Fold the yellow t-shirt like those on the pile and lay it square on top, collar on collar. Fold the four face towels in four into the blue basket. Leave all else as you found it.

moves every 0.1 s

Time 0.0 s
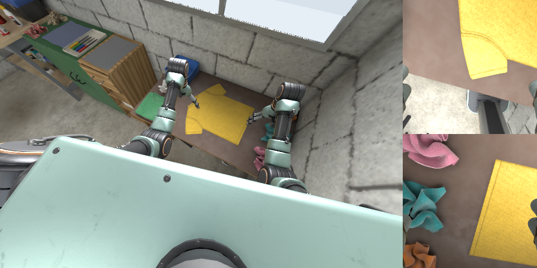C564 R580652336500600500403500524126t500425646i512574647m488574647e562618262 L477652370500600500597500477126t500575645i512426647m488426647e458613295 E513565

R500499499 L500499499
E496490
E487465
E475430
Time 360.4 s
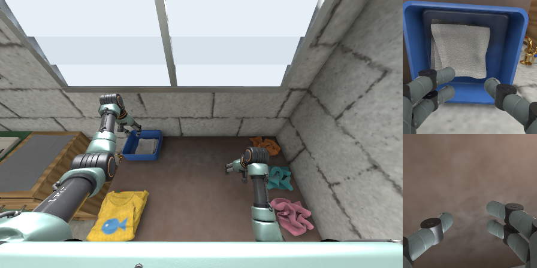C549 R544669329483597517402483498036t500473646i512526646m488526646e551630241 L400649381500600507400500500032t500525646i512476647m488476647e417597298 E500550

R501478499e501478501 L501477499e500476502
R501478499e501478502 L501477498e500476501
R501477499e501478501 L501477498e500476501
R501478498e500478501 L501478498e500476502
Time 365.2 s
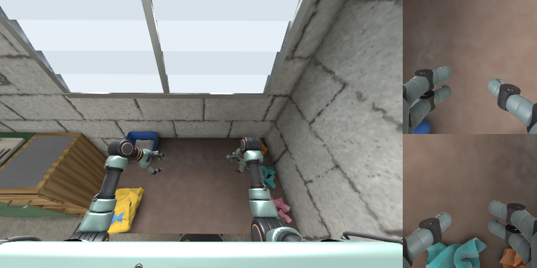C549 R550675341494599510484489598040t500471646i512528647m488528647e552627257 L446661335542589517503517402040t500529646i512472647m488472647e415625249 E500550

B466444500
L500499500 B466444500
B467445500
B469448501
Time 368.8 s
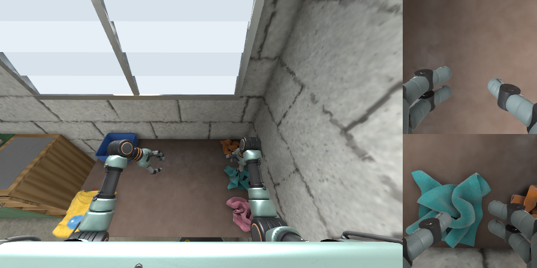C549 R549675342493599510484489598040t500471646i512528647m488528647e553627256 L446661336542589517503517402040t500529646i512472647m488472647e416625248 E500550

hold
R510503505498502498500t500503500i500497500m500497500
R519507513496505495500t500506498i500496499m500496499
R524509516495506493500t500503500i500497500m500497500
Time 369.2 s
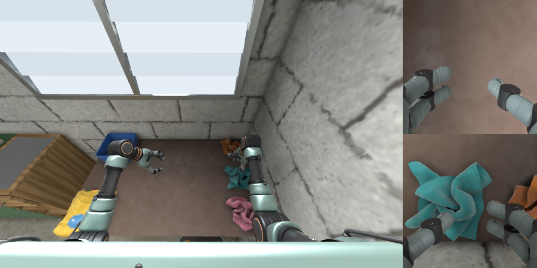C549 R554677345498600507488493599034t500474645i512525646m488525646e555626261 L446661336542589517503517402040t500529646i512472647m488472647e416625249 E500550

R523509514496506494500t500506498i500496499m500496499
R523508512496506494500t500499501i500500501m500500501
R522507511496506494500
R523508512496506493500
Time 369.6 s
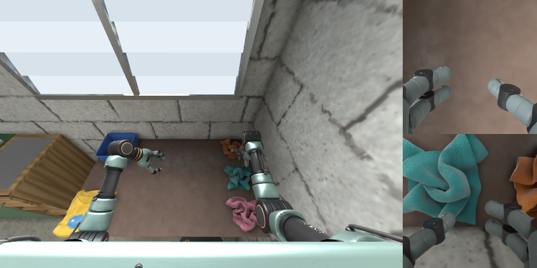C549 R564681350507600500496500600033t500475645i512525647m488525647e559623269 L446661336542589517503517402040t500529646i512472647m488472647e416625248 E500550

R521508513496506494500
R513505508497504496500
R505501503
hold
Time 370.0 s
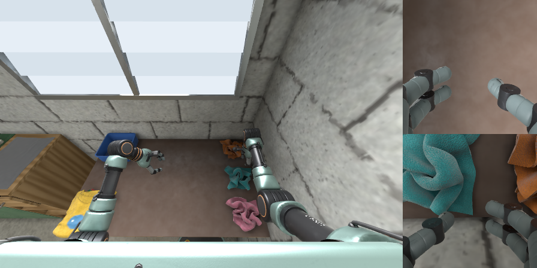C549 R569683353512599496501504600034t500474646i512525647m488525647e560619275 L445661336542589517503517402040t500529646i512472647m488472647e416625248 E500550

hold
hold
hold
R505508499t500503499i500497499m500497499
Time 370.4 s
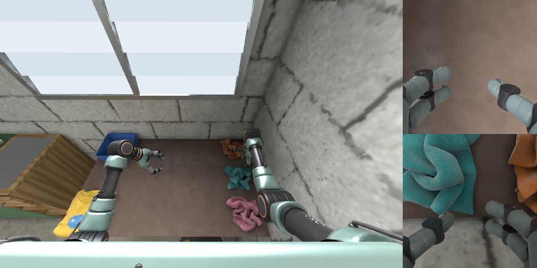C549 R569683353512599496501504600034t500474646i512525647m488525647e561619276 L445661336542589517503517402040t500529646i512472647m488472647e416625248 E500550

R510517498500500501500t500507498i500494498m500494498
R514522497500500502500t500503499i500497499m500497499
R513521497t500506499i500495499m500495499
R513521497500500502500t500498501i500501501m500501501
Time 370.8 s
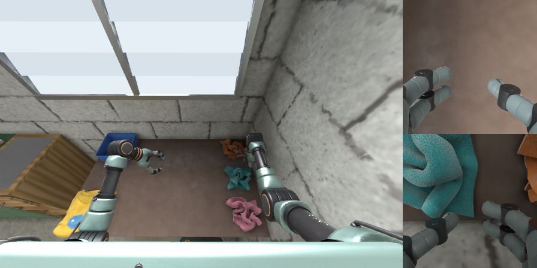C549 R574692352510599496501504600023t500480644i512520646m488520646e564619276 L445661336542589517503517402040t500529646i512472647m488472647e416625248 E500550

R511520497500500502500
R508518497 L500499499
R505516497500500501500
R503515497m500501500
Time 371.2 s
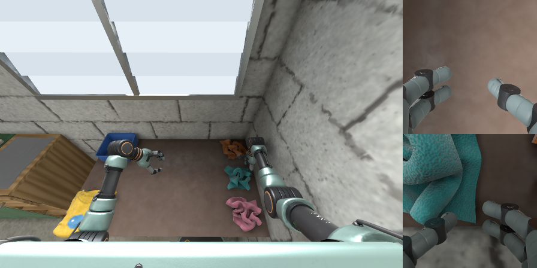C549 R577700352508600496501504600028t500477645i512522647m488522647e566618278 L446661336542589517503517402040t500529646i512472647m488472647e416625248 E500550

R503514497501500501500
R503514496
R503513496
R502509497500500501500
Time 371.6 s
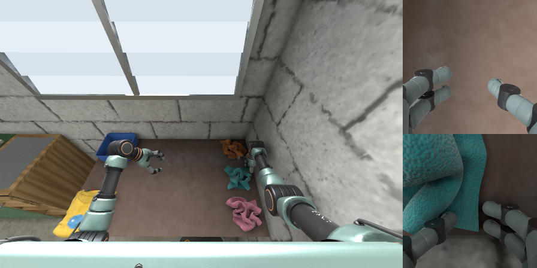C549 R578706351507600496501504600028t500477645i512522647m488522647e567617279 L446661336542589517503517402040t500529646i512472647m488472647e416625248 E500550

hold
R500499499
hold
hold
R500500498
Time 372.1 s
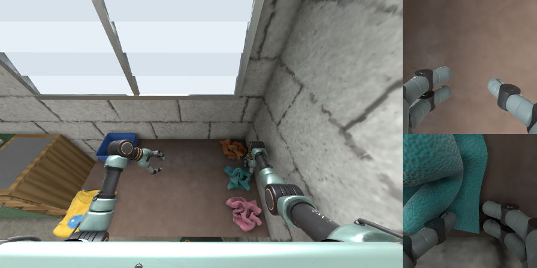C549 R578706351507600496501504600028t500477645i512522647m488522647e567616280 L446661336542589517503517402040t500529646i512472647m488472647e416625248 E500550

R500502498
R500503499
R500502500
R500502499
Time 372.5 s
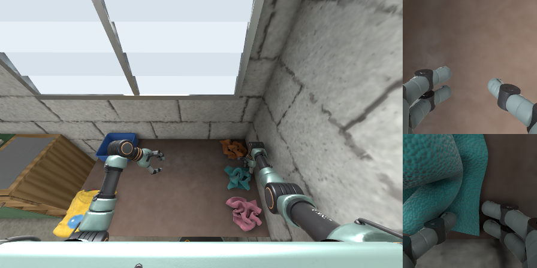C549 R578708351507600496501504600028t500476645i512521646m488522647e567616281 L446661336542589517503517402040t500529646i512472647m488472647e416625248 E500550

R501502498
R501502498i500503501
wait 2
Rt500502500i500500501m500499500
R500502497499500499500t500506499i500497500m500495499
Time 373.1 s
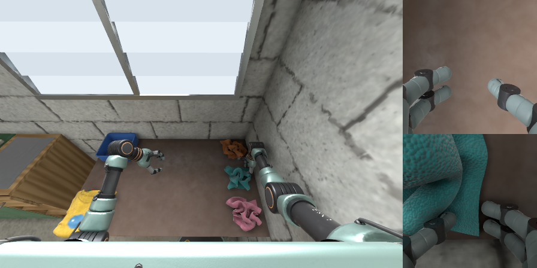C549 R578708351507600496501504600028t500476646i512520646m488522647e568616281 L446661336542589517503517402040t500529646i512472647m488472647e416625249 E500550

R500502496t500513496i500492498m500490497
R501502495498500500500t500521492i500485496m500484495
R501502493t500520491i500483494m500484494
R501501494498500500500t500519491i500482494m500484494
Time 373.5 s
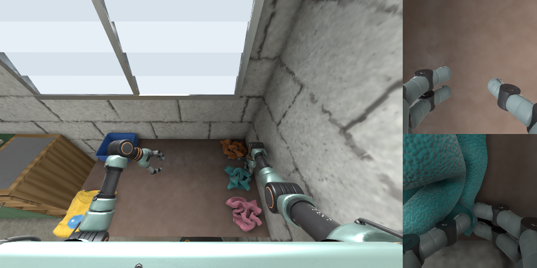C549 R578708350507600495501505600001t500493640i512510643m488510643e567616281 L446661336542589517503517402040t500529646i512472647m488472647e416625248 E500550

R500501495t500513495m500488496
R500501495498500500500t500509497i500490497m500490497
Rt500510496i500490497m500489497
R500502494498500500500t500509496
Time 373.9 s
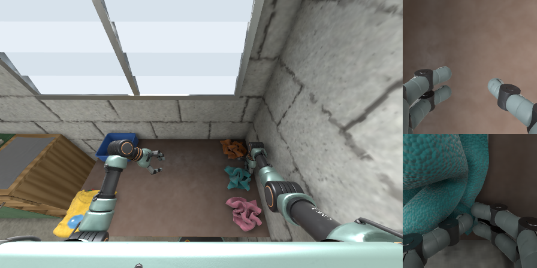C549 R578708349507600493501507600000t500494641i512509644m488510644e568615282 L446661336542589517503517402040t500529646i512472647m488472647e416625248 E500550

R500503493t500512494i500487495m500486495
R500503493498500500500
R500503493t500517490i500483492m500483492
R500502493t500518490i500483492m500482492
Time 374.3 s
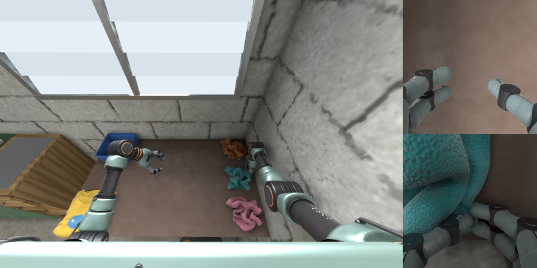C549 R578708349507599492501508600000t500495641i512508644m488510644e567615282 L446661336542589517503517402040t500529646i512472647m488472647e416625248 E500550

Rt500519489i500482492m500481491
R500503495t500520488i500481491m500480490
Rm500479490
hold
R500502495
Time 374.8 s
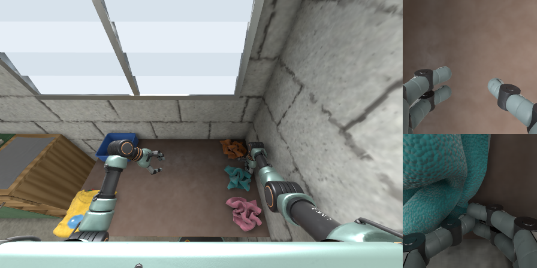C549 R578708349507599492501508600000t500497640i512505643m488510645e567615282 L446661336542589517503517402040t500529646i512472647m488472647e416625248 E500550

hold
Rm500478490
Ri500484492
Rt500519488
Ri500483491
Rm500478489
hold
R499503495
R500497498
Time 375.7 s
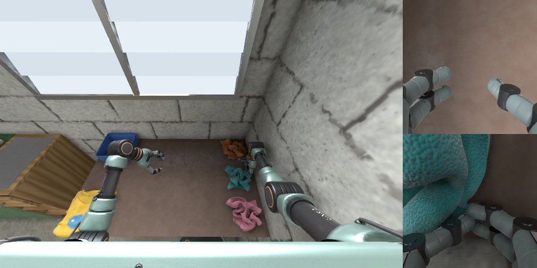C549 R578708348507599492501508600000t500497641i512504643m488509645e567615281 L446661336542589517503517402040t500529646i512472647m488472647e416625248 E500550

R498493498
R498489498t500520488
R497486500
R498487501
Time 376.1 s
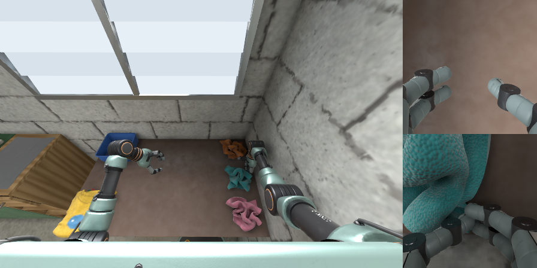C549 R578704348507599491501509600000t500496641i512503643m488509646e567617279 L446661336542589517503517402040t500529646i512472647m488472647e416625248 E500550

R499492500m500477488
Rt500520487i500485492
Rt500514491m500484492
Ri500489495
